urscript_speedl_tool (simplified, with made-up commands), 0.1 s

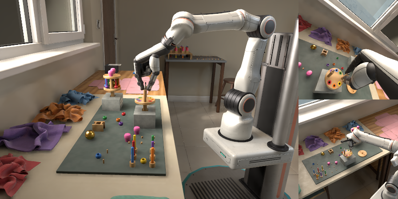R -12 242 966, -3 100 2, -93 -4 37, 0, tips 22 51 176, 23 80 179, 9 64 89, -15 61 79, -31 59 72. Base. Camera 410, 0 30 95, 100 -1 0

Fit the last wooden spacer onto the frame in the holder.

speedl(in_tool([0.000, 0.000, 0.000, 0.00, 0.00, 0.00]), a=5)
rq_move(255)
set_thumb([0.000, 0.000, 0.000])
set_index([0.000, 0.000, 0.000])
set_middle([0.000, 0.000, 0.000])
set_ring([0.000, 0.000, 0.000])
set_little([0.000, 0.000, 0.000])
set_base([0.000, 0.000, 0.00])
